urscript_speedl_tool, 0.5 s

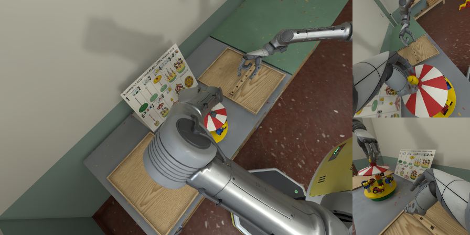R 263 838 651, -31 75 -58, -95 -17 27, 29, tips 13 20 134, 17 81 136, 7 47 80, -11 43 71. L 55 763 426, 1 100 -3, -53 -2 -85, 33, tips 15 -26 134, 26 -75 135, 7 -75 135, -11 -43 71. Base. Camera 1013, -11 89 45, 99 13 0

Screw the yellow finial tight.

speedl(in_tool([-0.001, -0.001, 0.000, 0.00, 0.00, 0.00]), a=5) # right
rq_move(186) # right
set_thumb([0.000, 0.000, 0.000]) # right
set_index([0.000, 0.000, 0.000]) # right
set_middle([0.000, 0.000, 0.000]) # right
set_ring([0.000, 0.000, 0.000]) # right
speedl(in_tool([-0.002, 0.003, -0.003, 0.02, 0.02, -0.79]), a=5) # left
rq_move(174) # left
set_thumb([0.000, 0.000, 0.000]) # left
set_index([0.000, 0.000, 0.000]) # left
set_middle([0.000, 0.000, 0.000]) # left
set_ring([0.000, 0.000, 0.000]) # left
set_base([0.000, 0.000, 0.002])
